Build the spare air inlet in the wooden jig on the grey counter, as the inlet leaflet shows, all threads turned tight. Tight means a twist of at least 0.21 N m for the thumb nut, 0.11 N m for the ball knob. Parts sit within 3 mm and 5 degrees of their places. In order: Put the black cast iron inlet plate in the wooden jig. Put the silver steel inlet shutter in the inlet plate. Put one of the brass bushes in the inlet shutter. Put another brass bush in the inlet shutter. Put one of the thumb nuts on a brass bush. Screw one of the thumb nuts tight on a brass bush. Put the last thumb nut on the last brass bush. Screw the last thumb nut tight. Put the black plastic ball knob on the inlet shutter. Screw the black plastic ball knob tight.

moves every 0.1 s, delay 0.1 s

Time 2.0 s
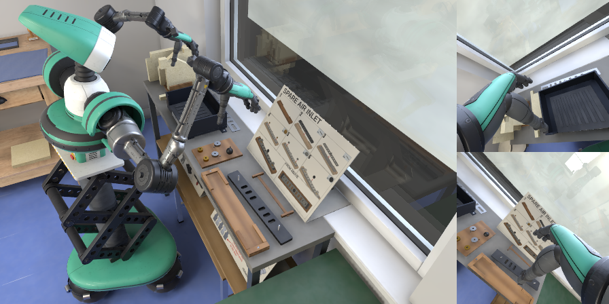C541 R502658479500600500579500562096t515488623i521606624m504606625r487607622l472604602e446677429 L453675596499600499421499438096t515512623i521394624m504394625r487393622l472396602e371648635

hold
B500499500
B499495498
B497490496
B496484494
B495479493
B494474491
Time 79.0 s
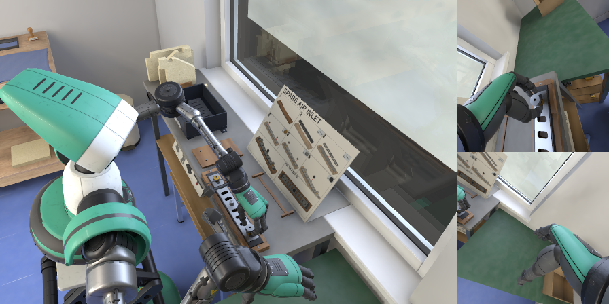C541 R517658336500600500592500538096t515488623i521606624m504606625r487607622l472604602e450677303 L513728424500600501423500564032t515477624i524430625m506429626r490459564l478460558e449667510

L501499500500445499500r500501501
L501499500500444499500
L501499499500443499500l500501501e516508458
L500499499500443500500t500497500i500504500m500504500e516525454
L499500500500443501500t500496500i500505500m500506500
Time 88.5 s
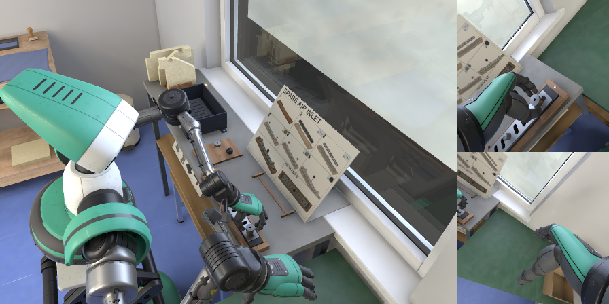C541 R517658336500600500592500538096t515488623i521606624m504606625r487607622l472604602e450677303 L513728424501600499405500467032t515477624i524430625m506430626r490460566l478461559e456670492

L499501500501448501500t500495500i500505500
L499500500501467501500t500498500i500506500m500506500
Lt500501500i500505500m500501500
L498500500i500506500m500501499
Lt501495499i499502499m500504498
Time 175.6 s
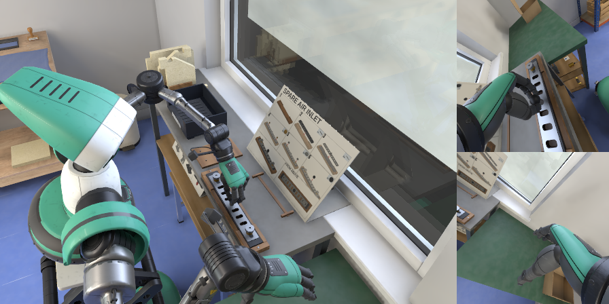C541 R517658336500600500592500538096t515488623i521606624m504606625r487607622l472604602e449677303 L499726453500600501458499591018t517469624i524436625m505436625r490457556l478459551e431676531

L501501500500559501500
L500500499500561501500e537509459
L500500499500561501500t498483494
L500500499500561501500e535492449
L500500499501561502500
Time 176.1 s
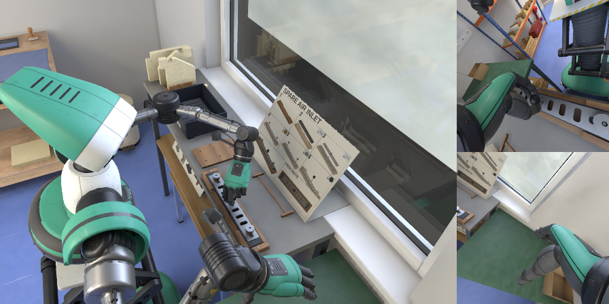C541 R517658336500600500592500538096t515488623i521606624m504606625r487607622l472604602e449676303 L500726453501600500545500589018t517469624i524436625m505436625r490457556l478459551e444682517

L500500498501561501500e526485446
L500499498501554501500e518480454
L500499498501533501500
hold
L499499500501502500500
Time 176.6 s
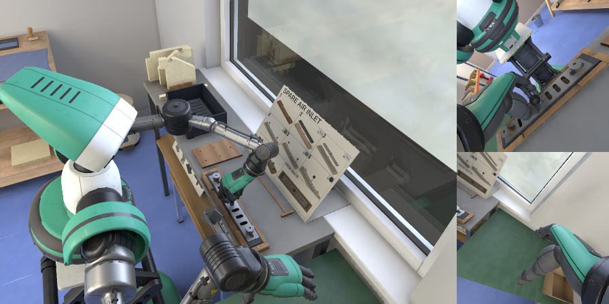C541 R517658335500600500592500538096t515488623i521606624m504606625r487607622l472604602e449676303 L500726453500600499598501520018t516469624i524437625m505436625r490457556l478459551e455675496

hold
hold
hold
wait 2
L500498501
hold
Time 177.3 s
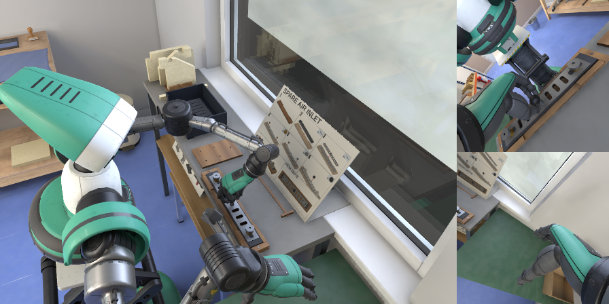C541 R517658336500600500592500538096t515488623i521606624m504606625r487607622l472604602e449676303 L500726453499600500598501518018t515469624i524437625m505436625r490457556l478459551e455675495

L500498500
L499498500
L499497500
L500499500
hold
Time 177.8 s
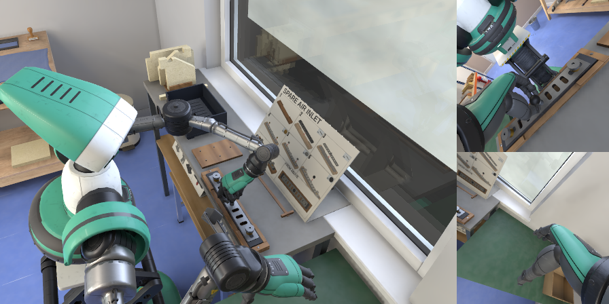C541 R517658336500600500592500538096t515488623i521606624m504606625r487607622l472604602e449676303 L500726453499600500598501518018t515470624i524437625m505436625r490457556l478459551e455675495

hold
hold
hold
L499499500
Lt499487496i499507498m501507497
L499500500t500495499i500502499m500502499
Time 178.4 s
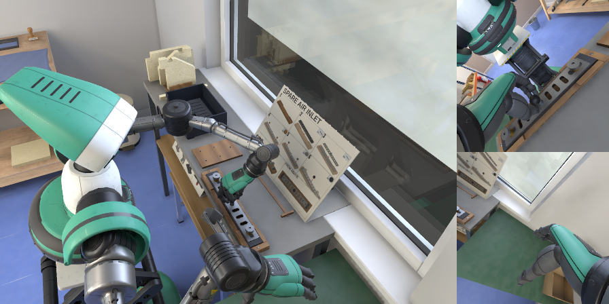C541 R517658336500600500592500538096t515488623i521606624m504606625r487607622l472604602e449676303 L500726453499600500598501518018t515469624i524437625m505436625r490457556l478459551e455675495

L500500500500497500500t500501500i500499500m500499500
L500500500500488500500t500501500i500498500
L500500501500477500500t500501500i500498500m500498500
L499500501500462500500t500502500i500498500m500498500e489503531
L499500501500450499500t500505500i499495500m500495500r500501501l500501501
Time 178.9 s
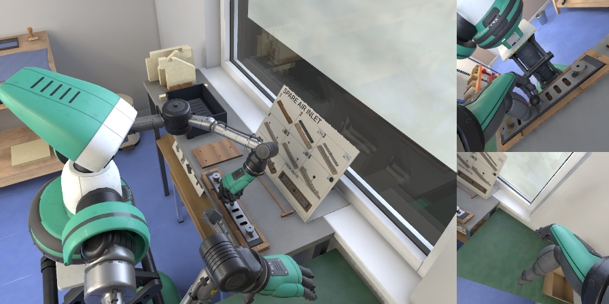C541 R517658335500600500592500538096t515488623i521606624m504606625r487607622l472604602e449676303 L500726453499600500594500533023t515472625i524434625m505434626r490457556l478459551e454676498

L499499501500443499500m500497500r500501502l500501504e474500551
L499499501499441499500i500497500m501498500r500502506l500501503
L499499501499441500500r500501504l501501506e465494548
L499499500499441500500r500501507
L499499500499442499500r500501505l501501504e465482535
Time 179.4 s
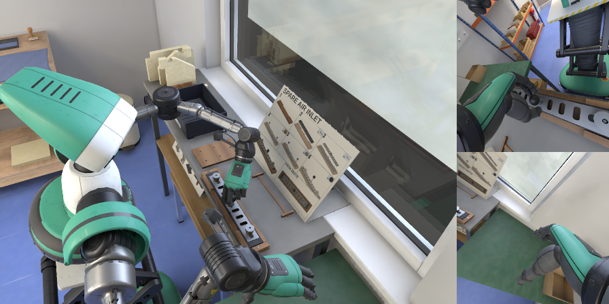C541 R517658336500600500592500538096t515488623i521606624m504606625r487607622l472604602e449677303 L500726453499600501520499598032t515477625i524430625m506430626r490459561l478460556e439674524

L499499499499443498500r500501503
L499499499499449498500r500500502e474464516
L499499499499455499500r500500501
L499499500499459499500e489458496
L499500499500460500500
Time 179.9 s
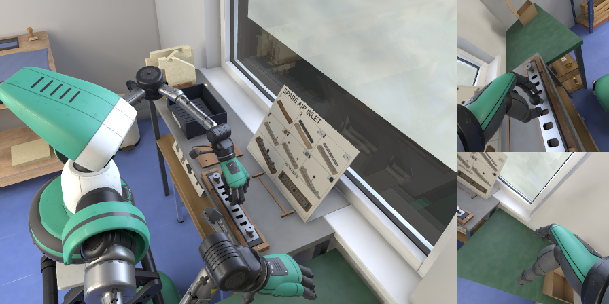C541 R517658336500600500592500538096t515488623i521606624m504606625r487607622l472604602e449676303 L499726453499600501442499581032t515477625i524430625m506430626r490460566l479461559e429662531

L499499499500461500500e500481493
L499500499500459500500e508506496
L500500500500453499500e515514494
L501499500500446499500
L501499499500442499500e531494466
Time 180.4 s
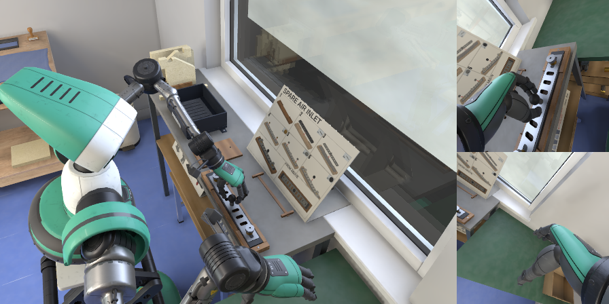C541 R517658336500600500592500538096t515488623i521606624m504606625r487607622l472604602e449676303 L499726453499600500403499524032t515477625i524430625m506430626r490460566l479461559e430656528

L501499498501440500500
L501499499501440500500e534495453
L500500500501440500500t500497500i500503500m500503500
L499500500501441501500t500494500i500505500m500506500e528506454
L499500499501445501500i500505500
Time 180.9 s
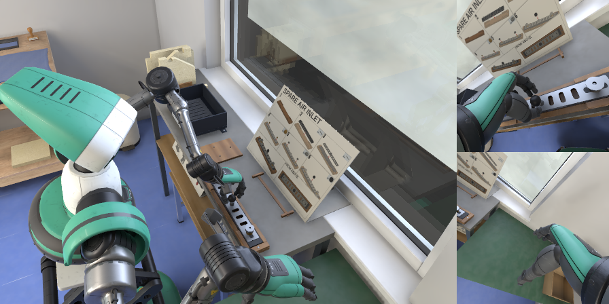C541 R517658335500600500592500538096t515488623i521606624m504606625r487607622l472604602e449676303 L500726453501600499435500424029t515475625i524431626m506431626r490460566l479461559e447655505

L499499499501463501500t500495500i500506500m500506500
Lt501501500i500506500m500506500
Lt501499500i500501500m500501500
Lt502493498i499502499m500502498r500500499
Lt502486497i499503499m500503498r500500497l500500498
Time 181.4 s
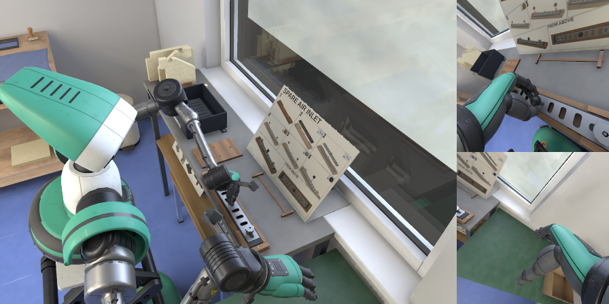C541 R517658336500600500592500538096t515488623i521606624m504606625r487607622l472604602e449676303 L500726453500600500472500404022t514474625i524437626m506437626r490460566l479461559e451658499

Lt502484496i499505498m500506497l501500497
Lt501486496i499506498r500500497
L500500500500504500500i499508497m499507497r500500497l501499497
L500500500500514500500i499508498r500500497
L500499500500528500500r500500497l500500498e490491518
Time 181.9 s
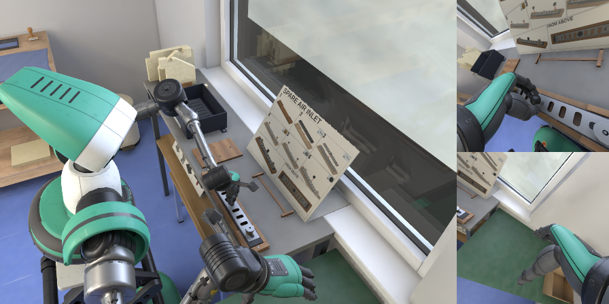C541 R517658336500600500592500538096t515488623i521606624m504606625r487607622l472604602e449676303 L499726452500600500469500405019t515470624i524436625m506438625r490460562l479460555e450657500

L499499500500543500500m500506498r500500497l500500498
L499500500500553500500e477491538
L499500501500558500500
L499500501500559501500r500499498l500499498e468500545
L499500500500559501500
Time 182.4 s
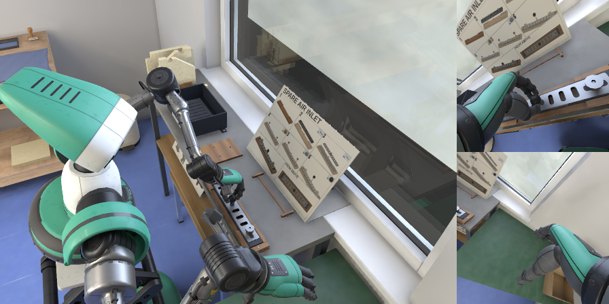C541 R517658336500600500592500538096t515488623i521606624m504606625r487607622l472604602e449677303 L499726452500600501415500448019t515470624i524436625m506438625r490460559l479460553e442654514

L499500500499557500500e468508537
L499500501499553500500r499499499l500499499
Re499500500 L499500501499549500500e480504519
L499500500499546501500
L499500500499544501500t500487497r500498499
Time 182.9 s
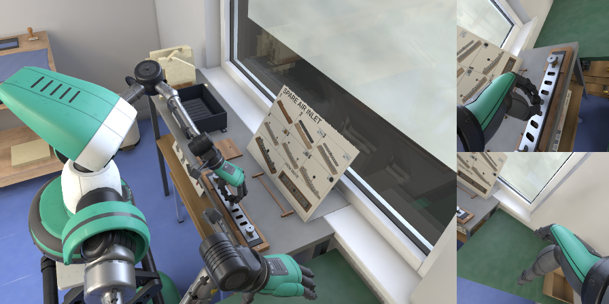C541 R517658336500600500592500538096t515488623i521606624m504606625r487607622l472604602e449676303 L499726453500600501411499546018t515470624i524436626m506438625r490459556l478459551e428657530

L499500500499543501500e501531508
L500500500499545500500e508549504
L499500501500549501500e515553496
L499501502500553501500
L500500501500557501500
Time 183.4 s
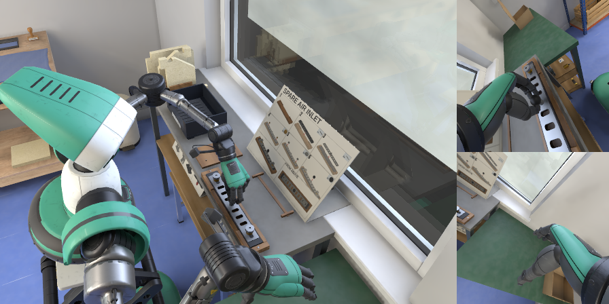C541 R517658336500600500592500538096t515488623i521606624m504606625r487607622l472604602e449677303 L499726453500600501470499595018t514470624i524436626m506438625r490457556l478458551e433677530

L500500500500559500500
L500500499500559500500e536505457
L500500499500559501500e535494452
L500500500501559501500
L500500500501559500500e527491449
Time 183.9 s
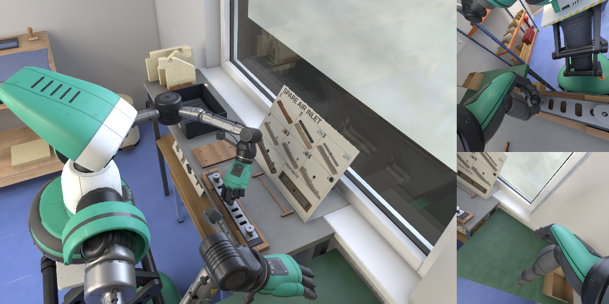C541 R517658336500600500592500538096t515488623i521606624m504606625r487607622l472604602e449676303 L499726453500600499556501583018t514471625i524437626m506438625r490457556l478458551e446680514

L500500500501559500500t501488496i499507498m500505498e521484450
L500500500501543500500t500495498i499503499m500502499
Lt500501500i500499500m500499500
L500500501502497499500
L500500501502482499500t500501500i500498500m500498500e497498512
